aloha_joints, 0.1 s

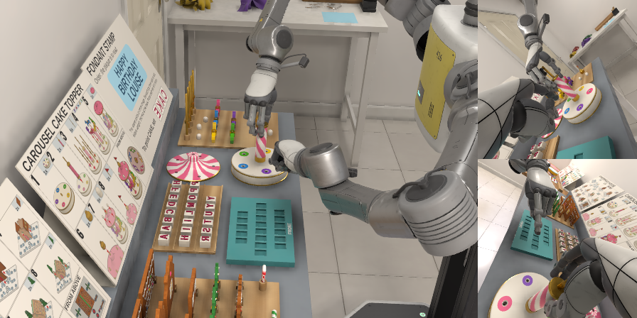R joints 110 57 -130 113 -45 7 145, 523 -68 1039, 0 2 -100, 39 92 2, 37, tips 14 23 134, 26 76 136, 7 76 136, -11 44 69. L joints 51 78 -86 133 -14 -10 69, 475 121 1010, 30 -34 -89, -29 86 -42, 0, tips 27 -85 102, 31 -119 131, 5 -44 70, -10 -41 63. Torso joints 786. Base. Camera 560 1314 1768, 1 -86 -51, -100 -3 3
[0.896, 1.356, -1.505, 2.318, -0.243, -0.168, 1.199, 0.00, 0.027, -0.085, 0.102, 0.031, -0.119, 0.131, 0.005, -0.044, 0.070, -0.010, -0.041, 0.063, 1.916, 0.987, -2.263, 1.978, -0.782, 0.129, 2.526, 0.36, 0.014, 0.023, 0.134, 0.026, 0.076, 0.136, 0.007, 0.076, 0.136, -0.011, 0.044, 0.069, 0.786, 0.000, 0.000, 0.000]

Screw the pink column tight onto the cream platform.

[0.899, 1.355, -1.506, 2.318, -0.242, -0.169, 1.199, 0.00, 0.027, -0.085, 0.102, 0.032, -0.120, 0.131, 0.005, -0.043, 0.070, -0.010, -0.041, 0.063, 1.820, 1.021, -2.140, 1.939, -0.782, 0.252, 2.397, 0.34, 0.015, 0.025, 0.134, 0.025, 0.076, 0.136, 0.007, 0.076, 0.136, -0.011, 0.044, 0.070, 0.786, 0.000, 0.000, 0.000]
